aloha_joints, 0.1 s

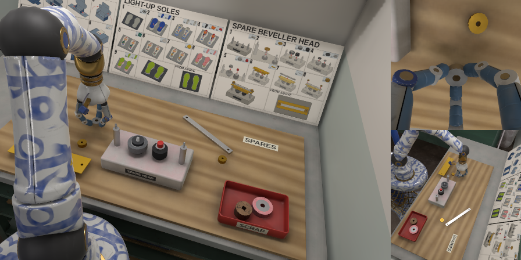R joints -28 26 -10 101 6 53 -57, 494 159 62, 1 0 -100, 31 95 1, 23, tips 0 -19 146, 17 10 145, -17 10 145. Torso joints 488. Base. Camera -146 -237 721, 73 10 -67, 25 -96 13
[-0.491, 0.453, -0.179, 1.759, 0.099, 0.931, -0.989, 0.16, 0.000, -0.019, 0.146, 0.017, 0.010, 0.145, -0.017, 0.010, 0.145, 0.488, 0.000, 0.000, 0.000]

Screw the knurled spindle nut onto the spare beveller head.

[-0.429, 0.365, -0.128, 1.739, 0.057, 1.035, -1.250, 0.06, 0.000, -0.004, 0.138, -0.001, -0.001, 0.135, 0.001, 0.000, 0.135, 0.488, 0.000, 0.000, 0.000]
